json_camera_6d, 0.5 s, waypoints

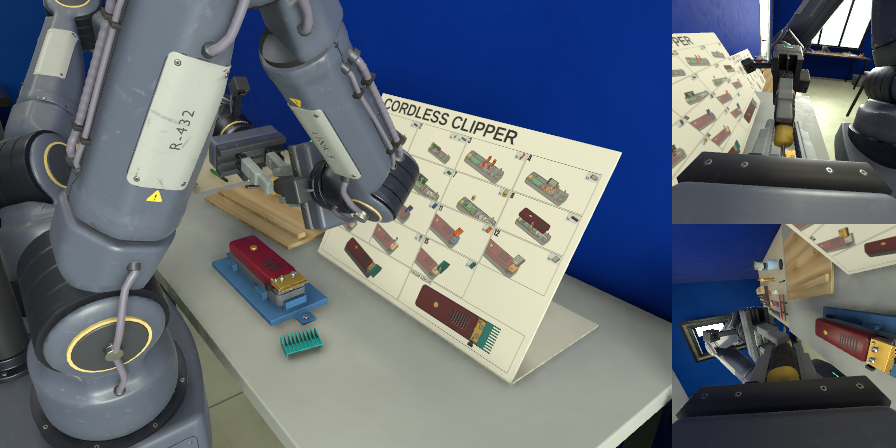R -73 -56 766, -54 -5 84, 20 96 19, 29. L -85 -62 780, 56 57 -60, -82 27 -51, 27. Base. Camera 469, -3 -90 -44
{"right": {"position": [-0.073, -0.056, 0.766], "rotation": [0.815, -0.270, 0.513, 0.202, 0.962, 0.185], "gripper": 0.029}, "left": {"position": [-0.085, -0.062, 0.780], "rotation": [0.124, -0.777, -0.617, -0.818, 0.272, -0.507], "gripper": 0.027}, "base": [0.000, 0.000, 0.000]}

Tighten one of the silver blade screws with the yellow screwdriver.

{"right": {"position": [-0.073, -0.056, 0.766], "rotation": [0.816, -0.270, 0.511, 0.202, 0.962, 0.185], "gripper": 0.012}, "left": {"position": [-0.085, -0.062, 0.780], "rotation": [0.118, -0.776, -0.620, -0.818, 0.278, -0.504], "gripper": 0.039}, "base": [0.000, 0.000, 0.000]}
